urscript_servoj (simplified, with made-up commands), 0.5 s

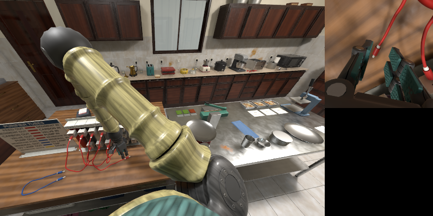R joints 124 -4 -7 119 53 -10 42, 604 -257 91, 0 0 -100, 100 -9 0, 34. Torso joints 824. Base. Head -54 36. Camera 101 -70 845, 48 -65 -59, -80 -59 0
servoj([2.1693, -0.0629, -0.1191, 2.0708, 0.9203, -0.1697, 0.7335])
rq_move(178)
set_torso([0.824])
set_base([0.000, 0.000, 0.0000])
set_head([-0.9357, 0.6360])

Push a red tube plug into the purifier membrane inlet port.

servoj([2.0414, 0.0054, -0.0521, 2.0079, 0.8784, -0.0572, 0.6585])
rq_move(174)
set_base([0.000, 0.000, -0.0003])
